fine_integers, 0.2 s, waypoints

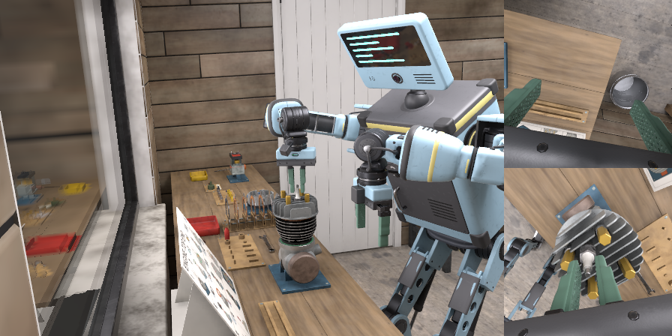R 481 -121 295, 0 0 -100, 73 -68 0, 19. L 507 207 263, 0 -1 -100, 34 94 -1, 110. Base. Camera 1253 959 672, -49 -84 -23, -86 51 -6
48136,-12106,29506,-28813,-12460,14,1886,50703,20737,26344,5368,30927,-175,11000,0,0,0

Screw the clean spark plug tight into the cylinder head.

48213,-12136,29535,-28843,-12386,21,0,50772,20742,26428,5312,30822,-168,11000,-26,-12,-1
